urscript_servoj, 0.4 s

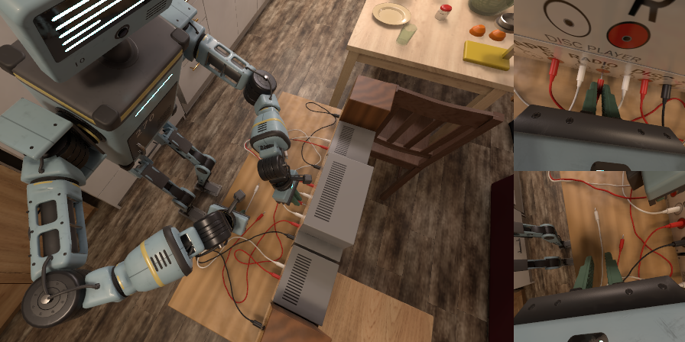R joints 108 51 -90 108 101 -61 -42, 481 -149 117, -2 49 -87, 100 5 0, 22. L joints 94 5 -79 70 37 -77 67, 641 -7 45, 50 1 -86, 2 -100 -1, 10. Torso joints 399. Base. Camera 641 -306 844, -21 39 -90, 90 43 -2
servoj([1.8851, 0.8910, -1.5795, 1.8783, 1.7699, -1.0652, -0.7283]) # right
rq_move(205) # right
servoj([1.6330, 0.0896, -1.3864, 1.2288, 0.6472, -1.3443, 1.1768]) # left
rq_move(231) # left
set_torso([0.399])
set_base([0.000, 0.000, 0.0000])

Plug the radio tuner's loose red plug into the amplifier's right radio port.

servoj([1.8843, 0.8893, -1.5794, 1.8740, 1.7715, -1.0658, -0.7313]) # right
servoj([1.6453, 0.0520, -1.3724, 1.1181, 0.6602, -1.2972, 1.1189]) # left
rq_move(255) # left
set_base([0.000, 0.000, 0.0006])
